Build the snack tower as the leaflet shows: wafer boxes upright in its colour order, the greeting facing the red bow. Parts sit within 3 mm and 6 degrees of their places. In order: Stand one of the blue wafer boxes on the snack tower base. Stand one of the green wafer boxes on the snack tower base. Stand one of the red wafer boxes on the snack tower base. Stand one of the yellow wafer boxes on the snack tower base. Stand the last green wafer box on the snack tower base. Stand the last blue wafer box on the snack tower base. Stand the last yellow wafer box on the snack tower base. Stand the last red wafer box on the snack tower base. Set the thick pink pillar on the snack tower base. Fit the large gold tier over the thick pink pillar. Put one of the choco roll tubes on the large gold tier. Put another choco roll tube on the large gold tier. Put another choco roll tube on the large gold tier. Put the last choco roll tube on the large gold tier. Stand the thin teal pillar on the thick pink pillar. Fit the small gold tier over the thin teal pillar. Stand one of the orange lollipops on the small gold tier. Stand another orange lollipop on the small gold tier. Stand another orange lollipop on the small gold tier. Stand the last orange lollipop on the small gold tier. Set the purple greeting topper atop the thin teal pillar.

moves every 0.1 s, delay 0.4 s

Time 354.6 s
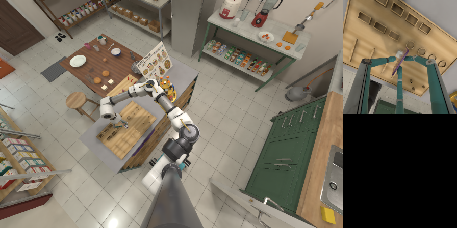C568 R392751330500600500560500580025t500481699i516510700m483509699e472658364 E450568

Rt500505500i496497500m504498500
Rt500500499i500499500m504498500
Rt500499500m504497500
Rm504497500
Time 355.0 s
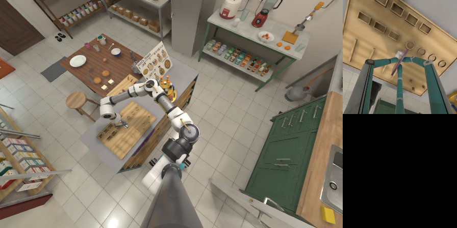C568 R392751330500600500560500580011t500489699i510506699m489507699e472658364 E450568

Rm504497500
Rt500505498i495497498m503497498
Rt500510496i489494496m507495496
Rt500513495i486492494m511492494
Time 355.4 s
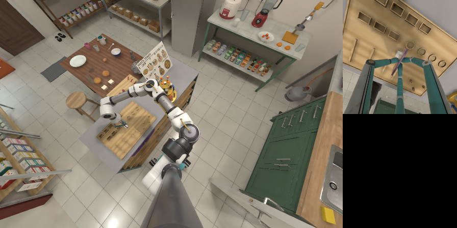C568 R392751330500600500560500580007t500489700i509505700m493505700e472658364 E450568

Rt500511496i490492496
Rt500511496m511491494
hold
hold
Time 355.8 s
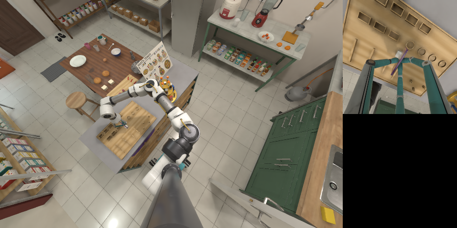C568 R392751330500600500560500580003t500490699i506504699m495504699e472658364 E450568

R500487498i489493495m511492495
R501473499
R502454500500501500500
R504442503500503500500
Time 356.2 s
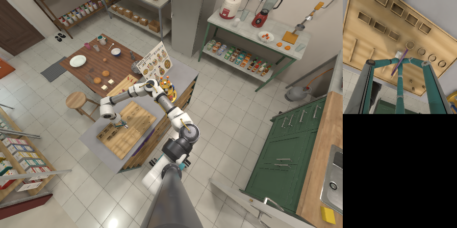C568 R392751330500600500560500580001t500491699i505504699m496504699e472658364 E450568

R508435506500506500500
R513434510500508500500
R519437516500513499500
R526444523500517499500
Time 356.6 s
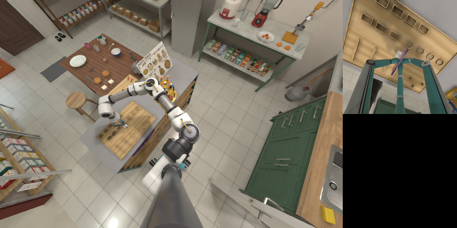C568 R392744330500600500560500580001t500491699i505504698m496504699e473654364 E450568

R531455528500521499500
R534467530500522499500e539483516
R535476531500523499500e540486515
R535481532501524499500
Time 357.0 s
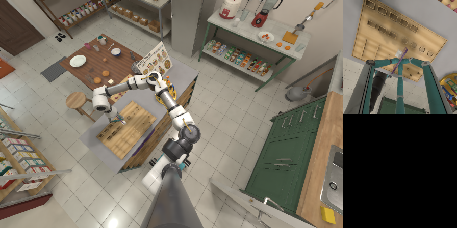C568 R396722333500600500567500574001t500491699i505504698m496504699e478644368 E450568

R535483532501524499500
R535483532501524499500
R535483531500524500500
R535483531500524500500
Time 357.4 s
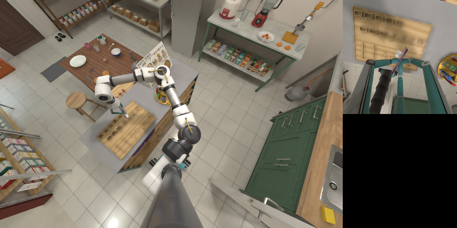C568 R406710344500600500583500556001t500491699i505504698m496504699e490637373 E450568

R535483531500524500500
R535483531501524499500
R535483531501524499500
R535483531501524499500
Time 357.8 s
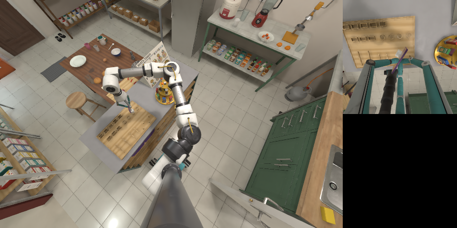C568 R418705355500600500595500530001t500491699i505504698m496504699e504635377 E450568

R535482532500523499500
R535483532500523499500e536498500
R534483532501524500500e535498499
R535483531501524500500e533498498
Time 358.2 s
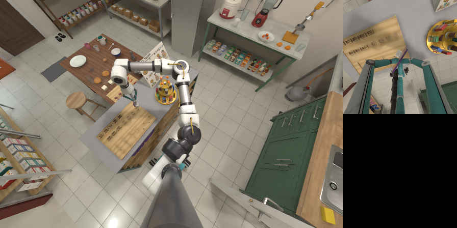C568 R430699366500600501600500502001t500491699i505504698m496504699e517634379 E450568

R535483531501524500500e532499497
R535482531501524499500
R535483531501524499500t500510497
R535482531501524500500
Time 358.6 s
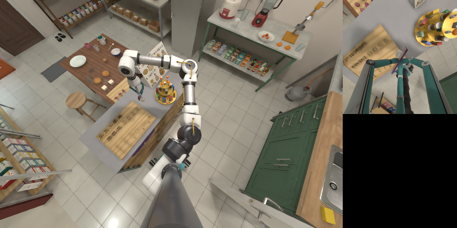C568 R441694377501600500597499475001t500491699i505504698m496504699e529633379 E450568

R535483532501524500500
R535482532501524500500
R535483532501523500500
R535483531501523500500
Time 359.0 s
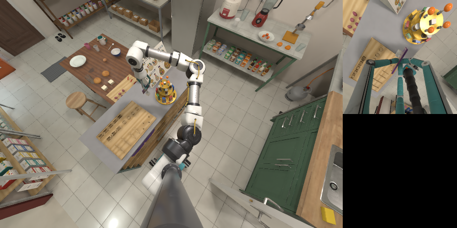C568 R453688389501600501586500449001t500491699i505504698m496504699e538632378 E450568

R535483531501524500500
R535484531501524499500e516498495
R535490531500524499500
R534497531501523499500
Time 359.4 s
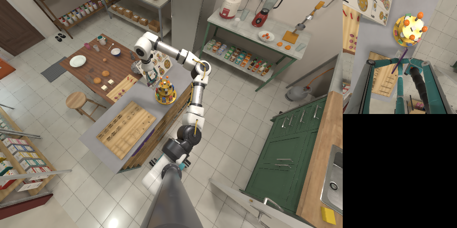C568 R464683400501600501569500427001t500491699i505504698m496504699e546633376 E450568

R531514528501521500500
R527530523501518500500
R518537514501512500500
R510534507
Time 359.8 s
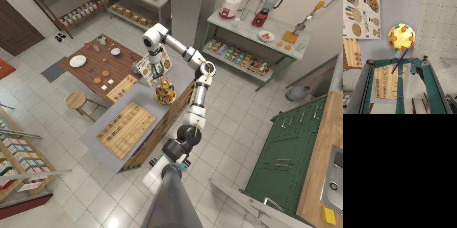C568 R474678410501600501549501413001t500491699i505504698m496504699e552633375 E450568

R502521501
R500510498
hold
hold
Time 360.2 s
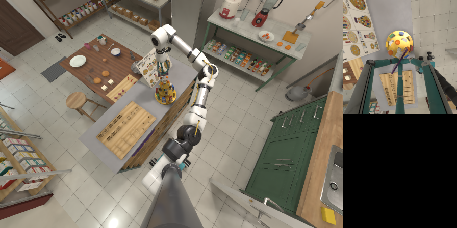C568 R485686420502600501525501403001t500491699i505504698m496504699e557637373 E450568

hold
hold
hold
R499498498
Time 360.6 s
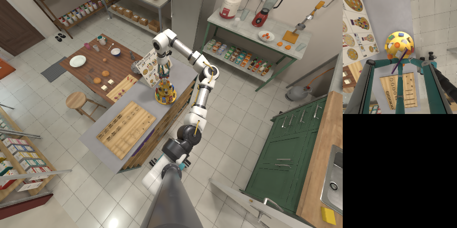C568 R486692421502600502524501403001t500491699i505504698m496504699e558639373 E450568

R499497498
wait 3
R500497498
R500496498
R500496497501500500500
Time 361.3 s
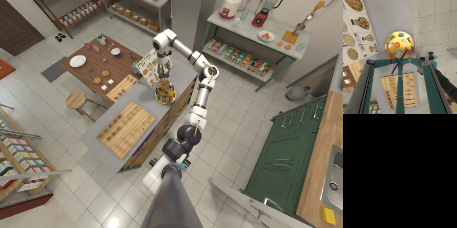C568 R486691421502600502524501403001t500491699i505504698m496504699e558639373 E450568

R500497497502500500500
R501500497
R501502498
R501506498
R500508498
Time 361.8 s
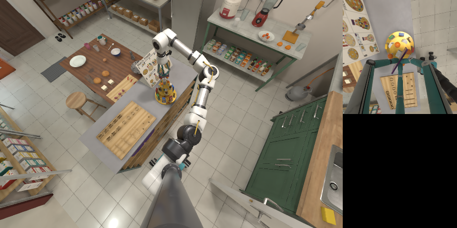C568 R485691421502600502524502403001t500491699i505504698m496504699e558638373 E450568

R500512498
R500513498
R500510498
hold
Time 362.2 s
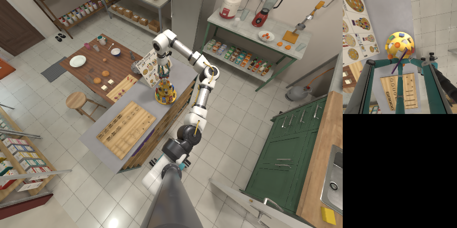C568 R486692421502600503524503403001t500491699i505504698m496504699e559639373 E450568

hold
hold
hold
Rt500506498i494496497m506495497
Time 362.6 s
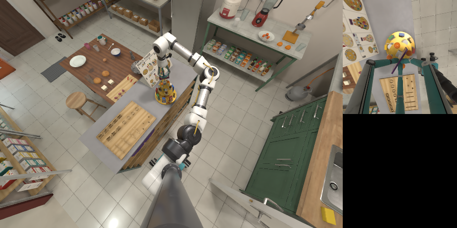C568 R486696420502600503524503403001t500491699i505504698m496504699e560640373 E450568

Rt500501500i499500500m501500500
Rt500499500i501500500m499500500
Rt500498500i501500500m499500500
Rt500498500i502501500m498501500
R500499498t500498500i502501500m498501500
R500499498t500493500i507504500m491504500
Rt500494500i507503500
Rt500497500i506502500m493503500
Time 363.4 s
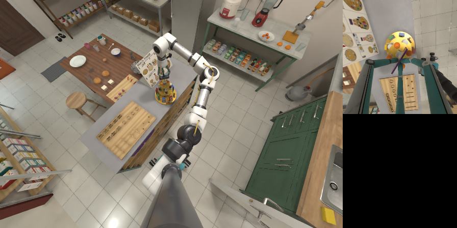C568 R486697421502600503524503403005t500488699i506505699m495505699e560640373 E450568

hold
hold
hold
Rt500494500i506503500m495502500
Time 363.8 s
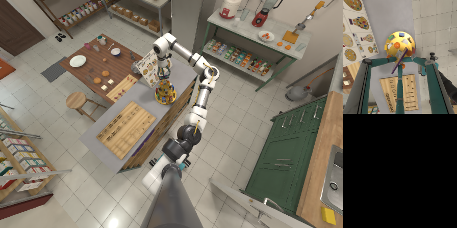C568 R485697421502600503524503403021t500482699i513509699m486509699e560640373 E450568

Rt500488500i511506500m490505500
Rt500484500i514508500m486508500
Rt500484500i515509500m485509500
Rt500484500i515509500m485509500
Rt500484500i515509500m485508500
Rt500484500i515508500m485508500
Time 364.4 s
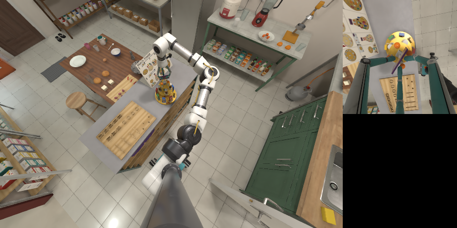C568 R485697421502600503524503403035t500475699i521512699m480512699e560640373 E450568

Rt500484500i514508500m485508500
Rt500488500i511506500m489507500
Rm494504500
hold
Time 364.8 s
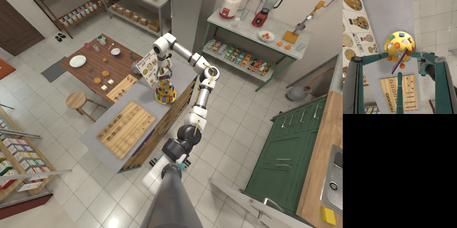C568 R485697421502600503524503403080t500453699i540523699m460523699e560640373 E450568

hold
hold
hold
R500504500498500501500
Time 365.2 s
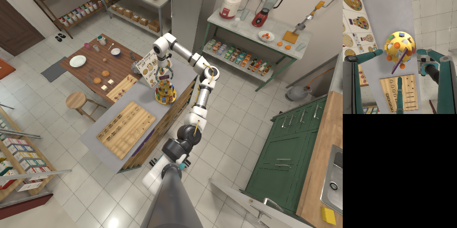C568 R485697421502600503524503403115t500436699i556532699m444532699e560640373 E450568

R500511502497500502500
R500523502497500502500
R500532501498500501500
R500538499
R500539498e503506499
R500536498e503505499
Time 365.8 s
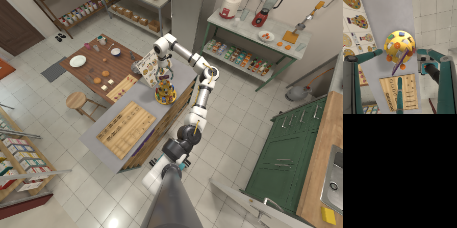C568 R485699421501600501524501403115t500436699i556532699m444532699e559641373 E450568

R500531498
R500523498
R500516498t500503500i497498500m503498500
R500511498t500505500i495497500m505497500
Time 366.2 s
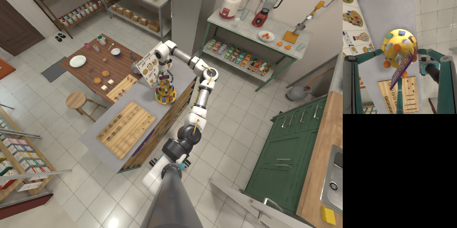C568 R485710421500600500524500403115t500436699i556532699m444532699e560644373 E450568

R500509498t500505500i495497500
R500506498t500505500i495497500m505497500
Rt500505500i495497500m505497500
Rt500505500i499500500m505497500
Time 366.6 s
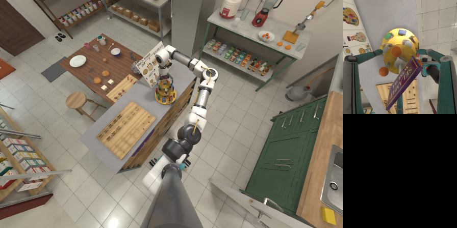C568 R485720421500600500524500403112t500438699i554531699m446531699e560645373 E450568

Rt500502500i497498500m503499500
Rt500506500i490495500m508495500
Rt500510500i484491500m513492500
Rt500512499i483491499m516491499
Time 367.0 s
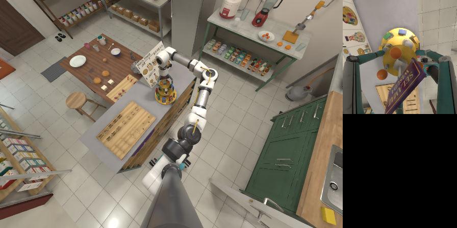C568 R485722421500600500524500403101t500443699i550529699m451528699e560645373 E450568

hold
R500499499500501500500
hold
hold
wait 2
